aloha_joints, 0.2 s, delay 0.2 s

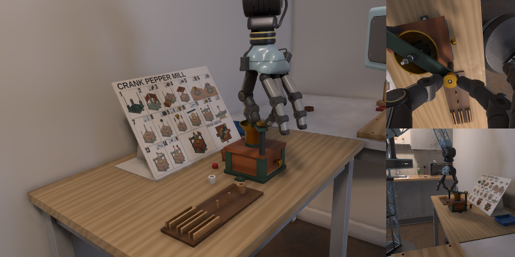R joints -67 47 -40 122 60 33 129, 507 304 997, 0 0 -100, -83 -56 0, 22, tips 0 -24 175, 30 94 176, 0 20 178, -30 95 176. Torso joints 693. Base. Camera -302 478 1212, 96 0 -28, -2 -100 -6
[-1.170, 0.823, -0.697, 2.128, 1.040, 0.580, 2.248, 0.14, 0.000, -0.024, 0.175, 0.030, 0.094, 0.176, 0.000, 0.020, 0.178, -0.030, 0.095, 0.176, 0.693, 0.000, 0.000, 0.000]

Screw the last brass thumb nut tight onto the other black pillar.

[-1.118, 0.790, -0.631, 2.128, 0.959, 0.539, 1.979, 0.16, 0.000, -0.027, 0.176, 0.030, 0.094, 0.176, 0.000, 0.021, 0.178, -0.030, 0.095, 0.176, 0.693, 0.000, 0.000, 0.000]
